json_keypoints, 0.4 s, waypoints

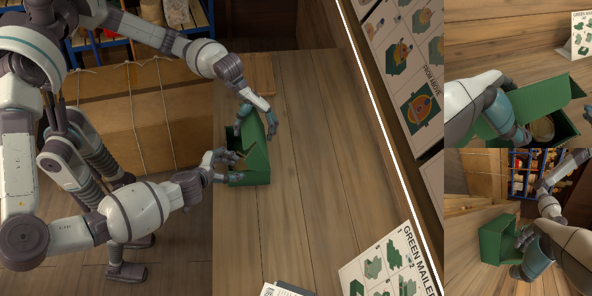R 608 -209 152, 82 34 -46, -37 93 4, 46, tips 21 25 153, 33 91 155, 9 91 154. L 661 -24 129, -12 -44 -89, -99 -4 16, 97, tips 22 1 152, 34 -115 155, 9 -119 155. Base. Camera 694 -1173 1278, -9 68 -73, 100 7 -5
{"right": {"points": [509.6, -250.0, 207.6, 620.0, -239.7, 150.9, 595.7, -178.3, 153.4], "thumb": [21.4, 24.7, 153.5], "index": [33.4, 91.5, 154.5], "middle": [9.5, 91.0, 154.3]}, "left": {"points": [675.5, 29.2, 236.0, 602.8, -26.2, 138.6, 718.6, -22.0, 120.4], "thumb": [21.8, 0.9, 152.1], "index": [33.8, -115.0, 155.0], "middle": [8.8, -118.6, 154.6]}, "base": [0.0, 0.0, 0.000]}

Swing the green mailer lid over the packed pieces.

{"right": {"points": [509.7, -250.0, 207.4, 620.0, -239.6, 150.7, 595.8, -178.3, 153.2], "thumb": [21.4, 25.0, 153.2], "index": [33.6, 91.7, 154.7]}, "left": {"points": [668.4, 28.7, 241.6, 588.0, -26.9, 145.4, 719.0, -22.3, 124.8], "thumb": [21.8, 11.6, 151.4], "index": [33.8, -119.8, 155.1], "middle": [8.9, -123.1, 154.7]}, "base": [-0.1, 0.0, 0.000]}
